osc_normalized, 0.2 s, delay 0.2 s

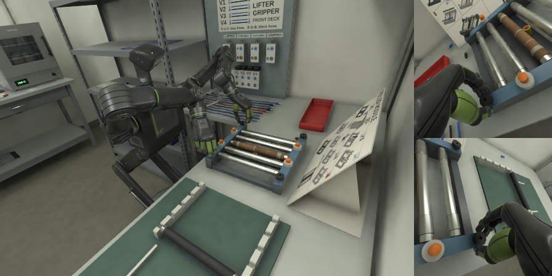R 415 -81 74, -1 -1 -100, 77 -64 0, 18, tips 13 28 124, 24 62 126, 6 62 126, -10 42 56, -22 42 51. L 416 195 73, -1 -1 -100, -100 -4 1, 19, tips 15 -29 124, 24 -62 125, 7 -63 125, -10 -42 56, -22 -42 51. Base. Camera 834 -605 552, -54 66 -52, 81 57 -11

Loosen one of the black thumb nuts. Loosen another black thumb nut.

[-0.003, 0.002, -0.002, 0.009, 0.010, 0.665, 0.93, 0.000, 0.000, 0.000, 0.000, 0.000, 0.000, 0.000, 0.000, 0.000, 0.000, 0.000, 0.000, 0.000, 0.000, 0.000, 0.004, 0.000, 0.001, -0.005, 0.001, 0.501, 0.91, -0.006, 0.019, 0.006, 0.000, -0.007, 0.000, 0.001, 0.000, 0.000, 0.000, 0.000, 0.000, 0.000, 0.000, 0.000, 0.001, 0.001, 0.001]
